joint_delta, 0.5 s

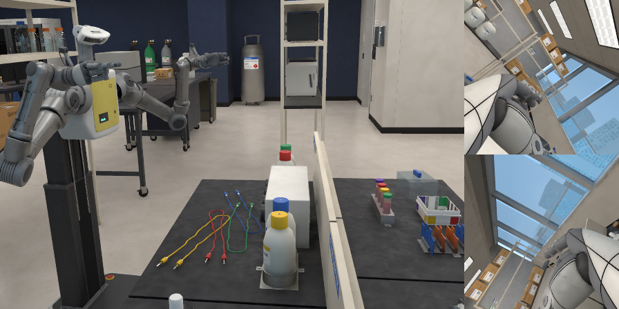R joints 1 59 64 137 -126 73 -61, 433 -481 689, 91 38 16, 38 -92 -2, 74, tips 9 -10 133, 17 112 134, 7 47 80, -11 43 71. L joints 27 45 21 137 71 -60 101, 543 258 664, 23 -97 6, -97 -23 -5, 104, tips 9 10 133, 25 -112 135, 7 -113 135, -11 -113 131. Torso joints 826. Base. Camera 1112 -1770 772, -23 94 -27, 97 23 -3

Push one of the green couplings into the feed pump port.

R496497510500507500496501t500500500i500500500m500500500r500500501 L500502502507499498506500 B585556544
